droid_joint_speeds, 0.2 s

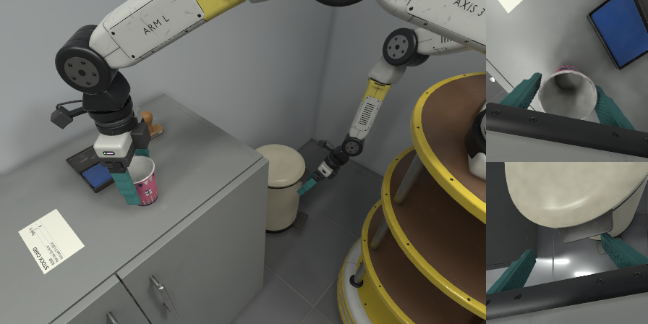R joints 13 113 9 69 -35 -24 6, 555 6 342, 38 40 -83, 22 -91 -34, 110. L joints 37 56 -10 57 2 62 -1, 597 616 855, 0 0 -100, 66 -75 0, 84. Camera 148 764 1328, 50 -49 -71, -72 -69 -2

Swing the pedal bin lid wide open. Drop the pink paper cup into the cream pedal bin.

[-0.10, -0.02, 0.04, -0.06, 0.07, 0.07, 0.02, 0.00, 0.00, 0.04, 0.00, -0.04, 0.00, 0.01, 0.01, 0.26]
